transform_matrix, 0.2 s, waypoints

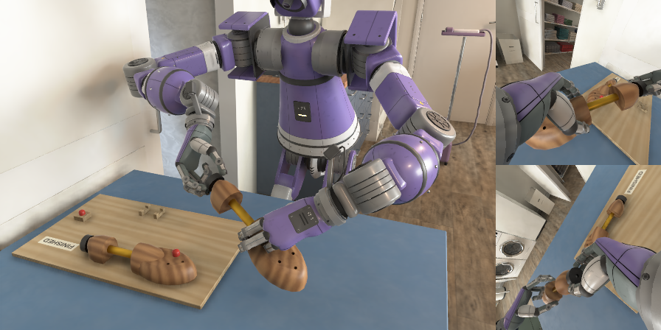R 553 -1 195, 35 87 -36, 60 -50 -62, 36, tips 15 19 125, 24 69 125, 6 71 126, -10 40 66. L 609 140 141, -32 -64 -69, -90 43 3, 55, tips 14 -11 124, 24 -80 125, 6 -82 126, -10 -43 55. Base. Camera 1166 415 559, -80 -43 -41, -47 88 -1
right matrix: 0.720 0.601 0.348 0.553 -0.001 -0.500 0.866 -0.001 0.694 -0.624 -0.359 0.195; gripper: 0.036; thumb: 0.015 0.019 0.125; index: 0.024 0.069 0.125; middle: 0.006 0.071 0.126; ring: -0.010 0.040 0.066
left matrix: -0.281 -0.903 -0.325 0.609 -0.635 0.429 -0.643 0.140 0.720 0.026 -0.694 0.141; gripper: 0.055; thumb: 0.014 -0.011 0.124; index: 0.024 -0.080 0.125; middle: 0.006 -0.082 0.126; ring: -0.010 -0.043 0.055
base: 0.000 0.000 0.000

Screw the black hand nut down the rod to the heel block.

right matrix: 0.720 0.601 0.348 0.552 -0.001 -0.500 0.866 -0.001 0.694 -0.624 -0.359 0.195; gripper: 0.020; thumb: 0.015 0.030 0.123; index: 0.024 0.067 0.125; middle: 0.006 0.066 0.124; ring: -0.010 0.040 0.064
left matrix: -0.280 -0.903 -0.325 0.609 -0.633 0.429 -0.645 0.139 0.722 0.025 -0.692 0.142; gripper: 0.041; thumb: 0.021 -0.068 0.102; index: 0.020 -0.048 0.117; middle: 0.006 -0.055 0.117
